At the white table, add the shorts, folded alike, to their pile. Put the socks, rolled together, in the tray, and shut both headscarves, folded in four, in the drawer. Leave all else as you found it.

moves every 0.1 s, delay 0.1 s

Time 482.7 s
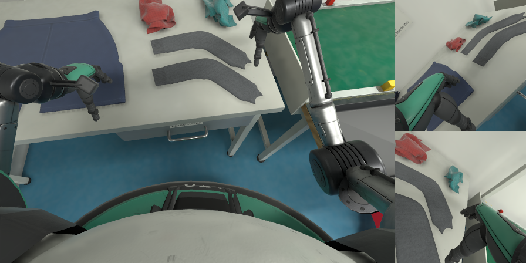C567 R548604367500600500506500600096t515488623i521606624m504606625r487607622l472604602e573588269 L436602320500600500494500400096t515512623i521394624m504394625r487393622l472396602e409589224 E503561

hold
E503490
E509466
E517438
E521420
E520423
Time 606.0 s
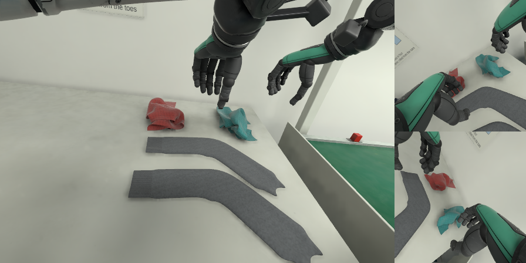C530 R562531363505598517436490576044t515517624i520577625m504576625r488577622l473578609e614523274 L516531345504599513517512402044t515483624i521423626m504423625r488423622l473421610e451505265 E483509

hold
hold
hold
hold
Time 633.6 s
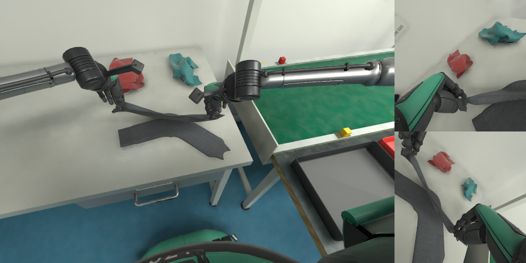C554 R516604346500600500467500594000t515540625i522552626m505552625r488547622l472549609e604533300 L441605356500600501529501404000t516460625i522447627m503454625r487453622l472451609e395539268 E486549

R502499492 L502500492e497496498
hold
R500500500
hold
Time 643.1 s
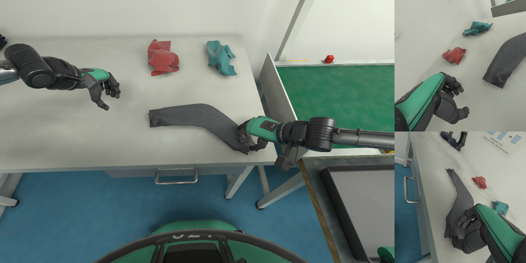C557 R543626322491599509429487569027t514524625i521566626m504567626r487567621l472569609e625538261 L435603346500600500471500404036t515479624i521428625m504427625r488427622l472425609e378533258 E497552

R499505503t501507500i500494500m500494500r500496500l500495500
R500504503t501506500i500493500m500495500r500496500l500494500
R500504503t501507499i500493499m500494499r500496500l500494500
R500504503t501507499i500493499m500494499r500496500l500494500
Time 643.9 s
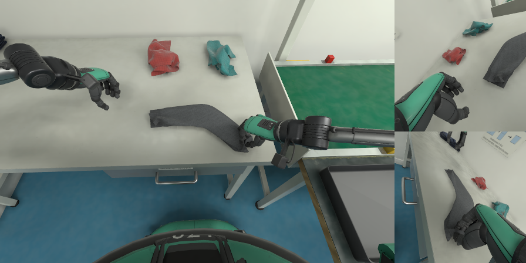C557 R542627324490599510429486569003t515534625i521551626m504554625r487557621l472555610e624538263 L435603346500600500471500404036t515479624i521428625m504427625r488427622l472425609e378532257 E497552

Rt500506500m500495500r500496500 L500500501
Rt500508500m500494500r500496500
Rt501510497i499495498m500498499r500493500
Rt502523491i498488495m501494497r500494500l501499500
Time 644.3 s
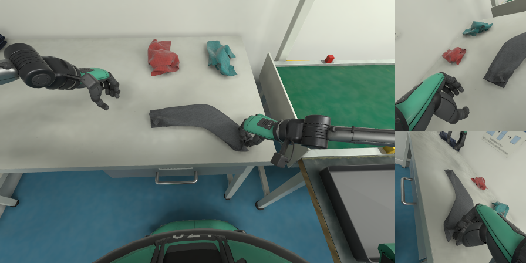C557 R541626324490599510429486569000t515535626i521550626m504550626r487552621l472550610e624538264 L434603346500600500471500404036t515479624i521428625m504427625r488427622l472425609e378533258 E497552

Rt504534484i497481492m501490495
Rt505537482i498479490m501489495
R501503500m501490495
hold
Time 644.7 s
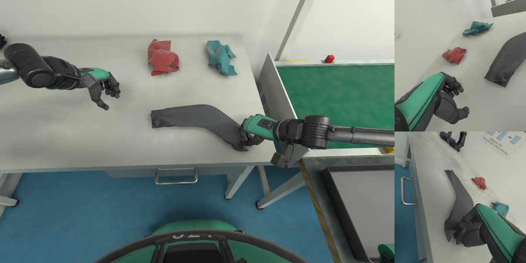C557 R541627324490599510429486569000t514537625i521550625m503549625r487547621l473549610e624538263 L435603346500600500471500404036t515479624i521428625m504427625r488427622l472425609e378532257 E497552

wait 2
R500499501498500498500
R499496503496500496500
R497490504493500493500
R496486505491500491500e493489516
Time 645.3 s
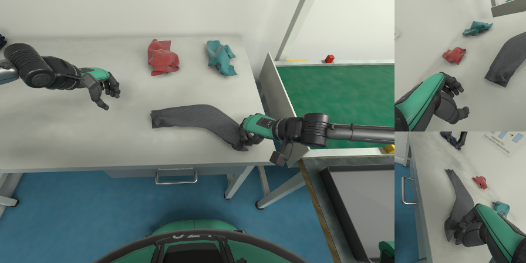C557 R541626324492599508429489569000t514538625i521550625m503549625r487547621l473549610e623537265 L434603346500600500471500404036t515479624i521428625m504427625r488427622l472425609e378532257 E497552

R493485507489500489500e488490523
R491488508488500487500
R490489509488500487500
R490490510488500487500
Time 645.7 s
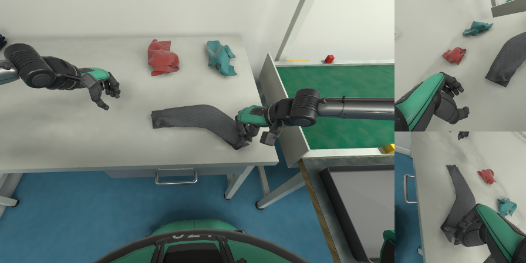C557 R539621326507600493429509569000t514538625i521550626m503548625r487547621l473549610e618533274 L434603346500600500471500404036t515479624i521428625m504427625r488427622l472425609e378533257 E497552

R492492508490500489500
R494494505493500492500
R497496502496500496500
R499498501
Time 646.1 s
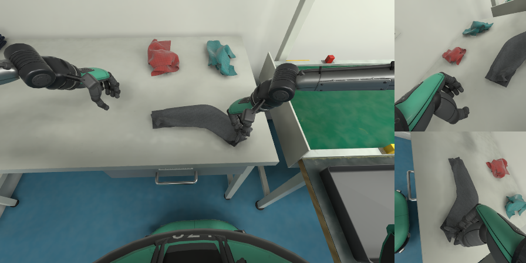C557 R537618329521596480431529567000t514538625i521550626m503548625r487547621l473549610e610529284 L435603346500600500471500404036t515479624i521428625m504427625r488427622l472425609e379532257 E497552

Rt505535483
hold
hold
hold
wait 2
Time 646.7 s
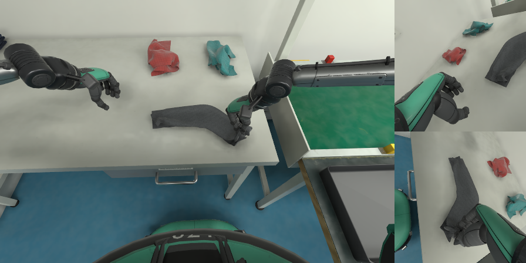C557 R536618329522595478432531566000t514538625i521550626m503548625r487547621l473549610e609529285 L434603346500600500471500404036t515479624i521428625m504427625r488427622l472425609e378532257 E497552

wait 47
R499501501498500498500
R497501503496500495500
R494501506493500492500
R492502508491500490500
R491503509490500489500
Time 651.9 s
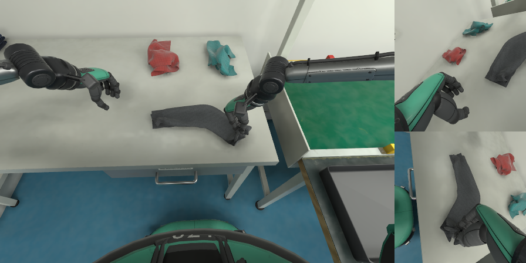C557 R535618330528592474434538564000t514538625i521550626m503548625r487547621l473549610e605528289 L434603346500600500471500404036t515479624i521428625m504427625r488427622l472425609e378532257 E497552

R491503508490500489500
R491504508490500490500
R491506508491500490500
R492509508492500491500
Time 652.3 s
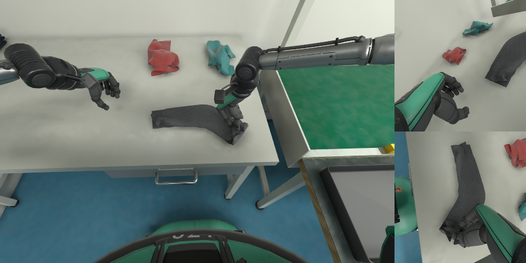C557 R533619333540583461441556558000t514538625i521550626m503548625r487547621l473549610e593529298 L434603346500600500471500404036t515479624i521428625m504427625r488427622l472425609e378532257 E497552

R493511507493500492500
R495510505494500494500
R496508503496500495500
R498504502498499497500
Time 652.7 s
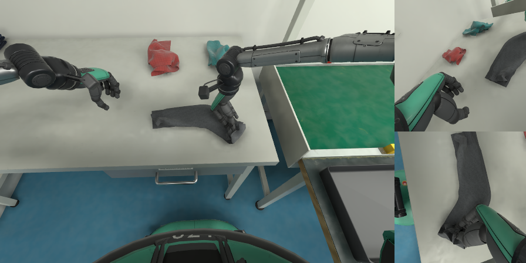C557 R530623335549573452448568551000t514539625i521550626m503548625r487547621l473549610e581533303 L435603346500600500471500404036t515479624i521428625m504427625r488427622l472425609e378532257 E497552

Re494499502
R500500500500500500500
hold
hold
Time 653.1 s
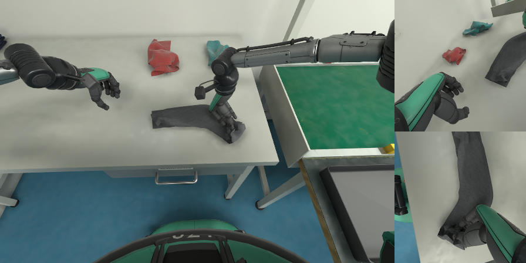C557 R529624336551571451449571549000t514539625i521551626m503548625r487547621l473549610e578533304 L435603346500600500471500404036t515479624i521428625m504427625r488427622l472425609e378532257 E497552

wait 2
R498500502
R495501504
R493502506
R494502506
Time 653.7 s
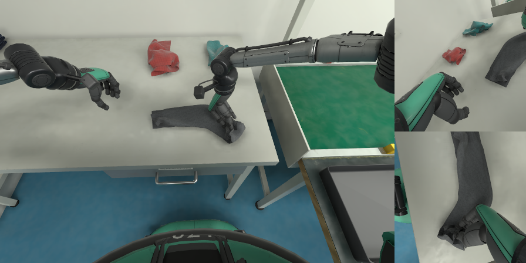C557 R528624336551571451449571549000t514539625i521551626m503548625r487547621l473549610e577534305 L434603346500600500471500404036t515479624i521428625m504427625r488427622l472425609e378532257 E497552

R496501504
hold
hold
hold
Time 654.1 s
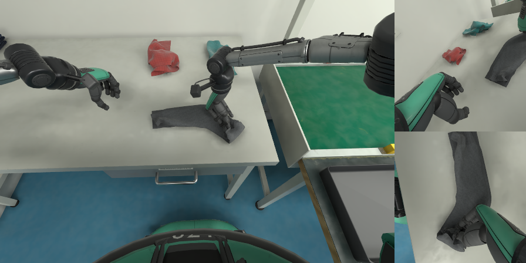C557 R527625338551571451449571549000t514539625i521551626m503548625r487547621l473549610e575535305 L434603346500600500471500404036t515479624i521428625m504427625r488427622l472425609e378532257 E497552

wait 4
Rt505532485i498481491m502493496r500501500l500501500
R500499500t503518492i499492496m501501498r500506501l499505500
Rt501500498i500507500m501510500r500509500l499510500
R500498500t501492500i500511500m500511500r500513500l499514500
Rt501490500i500513500m501512500r500510500l500511500
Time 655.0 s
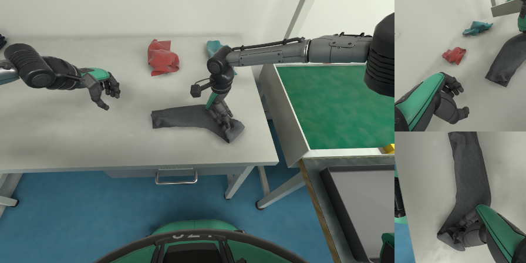C557 R527624338551571451449571549000t514540624i521553626m504552625r487552622l472553610e575535305 L434603346500600500471500404036t515479624i521428625m504427625r488427622l472425609e378532257 E497552

R500498500t500491501i500508499m500509500r500507500
Rt500497501i500502500m500507501l501503500
Ri500499500m500506502
Rt500503500i500501500m500505501r500499500l500499500
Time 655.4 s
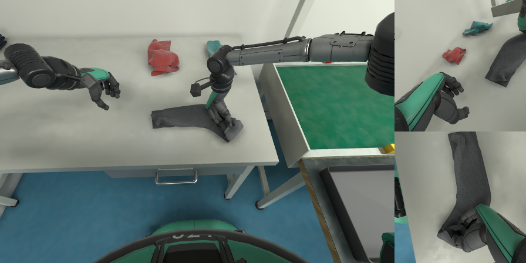C557 R527624338551571451449571549018t515530624i521564625m504562624r487563621l472564610e575535305 L434603346500600500471500404036t515479624i521428625m504427625r488427622l472425609e378533257 E497552

Rt500508498i500498499m500500501r500495500l500495500
Rt500508498i500497499m500499500
R500501500t500505499
Rt500501500i500499500
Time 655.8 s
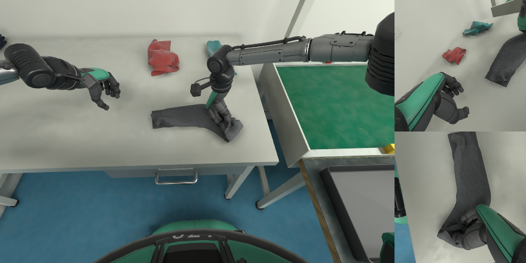C557 R527624338551571451449571549009t515538623i521561625m504561624r487558621l472560610e575535305 L434603346500600500471500404036t515479624i521428625m504427625r488427622l472425609e378533257 E497552

R500500500t500499500i500501500
R498499502t500498501m500501501
R495498504
R492496507501500501500t500498501i500501501
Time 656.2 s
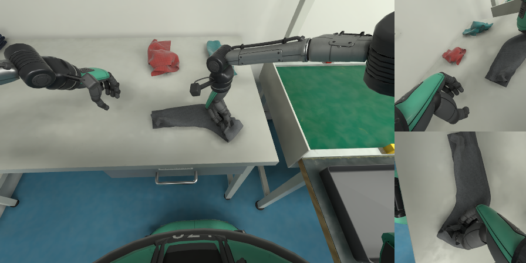C557 R526624339551571451449571549010t515537624i521562625m504561624r487558621l472560610e575535305 L434603346500600500471500404036t515479624i521428625m504427625r488427622l472425609e378532257 E497552

R489493510502500502500i500500501r500499500l500499500
R490488510505500505500
R493483508508500509500
R498482502511500512500i500499500m500499500r500499500l500499500e528484493
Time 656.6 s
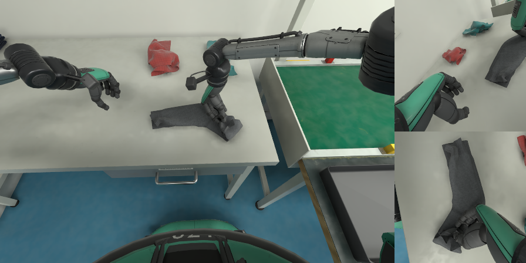C557 R522621342548575454446566552011t515536624i521562626m504562625r487557621l472559610e573534306 L435603346500600500471500404036t515479624i521428625m504427625r488427622l472425609e379532257 E497552

R503485497512500512500t500496500i500501500m500501500r500506500l500506500
R508489492511500512500
R510491490511500512500i500501500
R511492490511500512500
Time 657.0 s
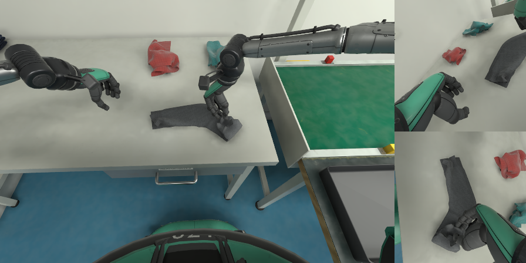C557 R523616342534588468437547561015t515532624i521563626m504562625r487562621l472564610e586529302 L434604346500600500471500404036t515479624i521428625m504427625r488427622l472425609e378533257 E497552

R511492490511500512500
R511492489511500512500
R511492489511500512500
R510492489511500512500
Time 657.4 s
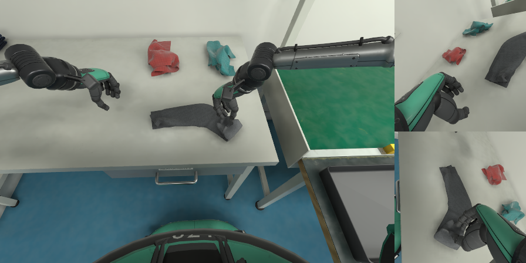C557 R527613338519597483431525567016t515532624i521563626m504563625r487563621l472565610e601528293 L434604346500600500471500404036t515479624i521428625m504427625r488427622l472425609e378533257 E497552

R510493490511500512500
R509494491510500511500
R508495492507500509500
R505497495504500505500
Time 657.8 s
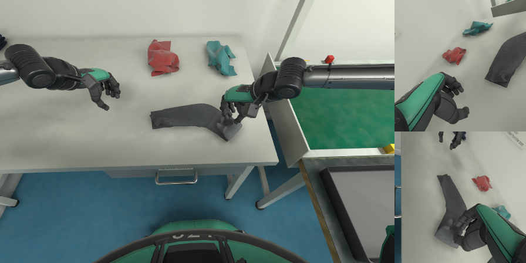C557 R530610335503600498428504569016t515532624i521563626m504563625r487563621l472565610e613530281 L434604346500600500471500404036t515479624i521428625m504427625r488427622l472425609e378533257 E497552

R502498498502500502500
R500500500
hold
hold
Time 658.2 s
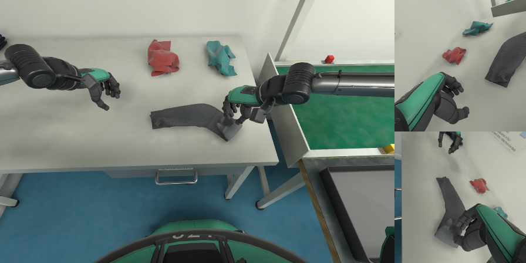C557 R531610334500600500428500570016t515532624i521563626m504563625r487563621l472565610e616531277 L434604346500600500471500404036t515479624i521428625m504427625r488427622l472425609e378533257 E497552

R503501498501500501500t500497500i500503500m500503500r500503500l500503500
R506502496502499502500t500492500i500508500m500508500r500508500l500508500
R510503493503499504500t500492500i500507500
R513504491503499504500
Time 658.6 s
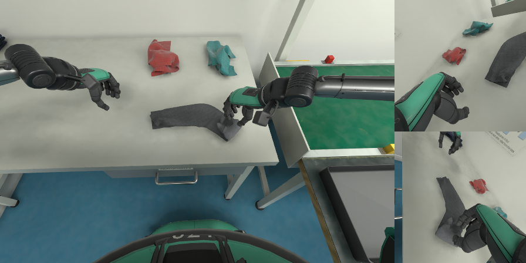C557 R532610334498600502428497569026t515527624i521568626m504568625r487568621l472570610e617531275 L434604346500600500471500404036t515479624i521428625m504427625r488427622l472425609e378533257 E497552

R515505490504499505500
R514505490504498505500
R512507492504498505500
R508509495504499504500
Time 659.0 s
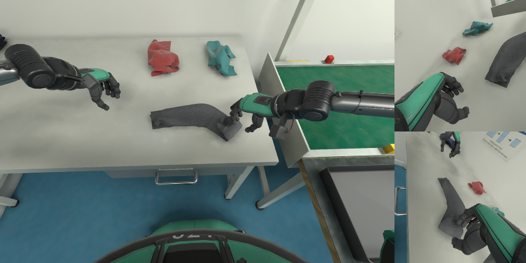C557 R538612330492599507427489567032t515523624i521570626m504570625r487571621l472573610e622533267 L434604346500600500471500404036t515479624i521428625m504427625r488427622l472425609e378533257 E497552

R503512498503500503500
R498513501503500503500
R494512505502500503500
R491509508502500502500
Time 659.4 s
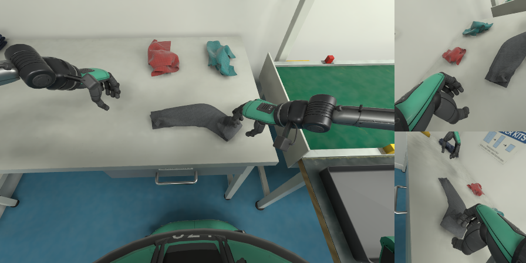C557 R538617330487598512427482566032t515523624i521570626m504571625r487571621l472573610e624535264 L434604346500600500471500404036t515479624i521428625m504427625r488427622l472425609e378533257 E497552

R489507510502500502500
R489507510502500502500
R491509508502500502500
R494510505
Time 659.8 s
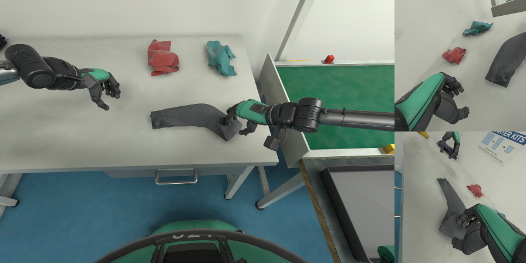C557 R534620334484598514428479566032t515523624i521570626m504571625r487571621l472573610e621539268 L434604346500600500471500404036t515479624i521428625m504427625r488427622l472425609e378533257 E497552

R498513502
R500514500
R501513499
R501510499
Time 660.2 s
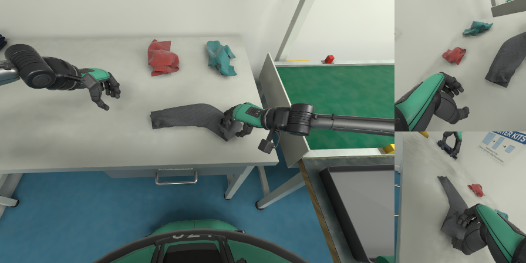C557 R533625335484597515428478565032t515523624i521570626m504571625r487571621l472573610e619542270 L434604346500600500471500404036t515479624i521428625m504427625r488427622l472425609e378533257 E497552

hold
hold
R500504500
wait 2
R500504501t501504501i500494500m500495501r500495500l500496500
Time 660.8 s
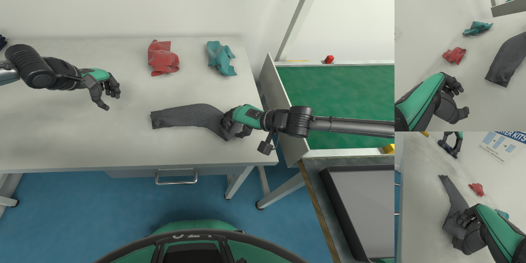C557 R533626335484597515428478565031t514524624i521571626m504571625r487571621l472573610e619544270 L434604346500600500471500404036t515479624i521428625m504427625r488427622l472425609e378533258 E497552

R499504501m500495500
R499504502i500494500m500495500r500495500l500495500
R498504502t500505500i500494500m500494500r500495500l500495500
Rt500505500i500493500m500495500r500495500l500494500
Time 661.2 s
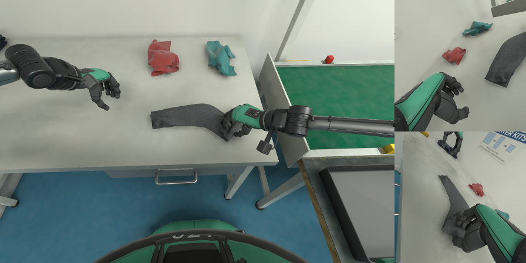C557 R533626335484597515428478565022t515528625i521565626m504566625r487566621l472568610e619544271 L434604346500600500471500404036t515479624i521428625m504427625r488427622l472425609e378533258 E497552

R499503501t500505500i500493500m500495500r500495500l500494500
R500503501t500505500i500492500m500494500r500495500l500494500
R499503501t500505500i500492499r500495500l500494500
R500503501t500506500i500491499m500494500r500495500l501494500
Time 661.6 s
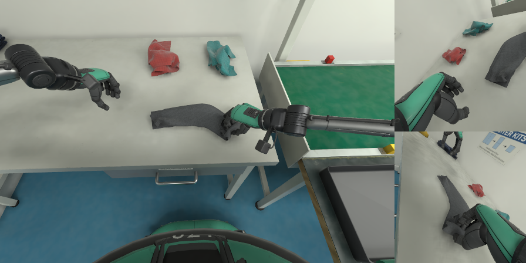C557 R532626336483597516428477565010t515534625i521559627m504560626r487559622l472560610e619544271 L435604346500600500471500404036t515479624i521428625m504427625r488427622l472425609e379533257 E497552

R500503501t500506499i500491498m500494499r500495500l501494500
R500503501t500507499i499497498m500494499r500495500l500494500
Ri499498499m500494500r500495500l500494499
R500503500t500503499m500495500r500494500l500495499
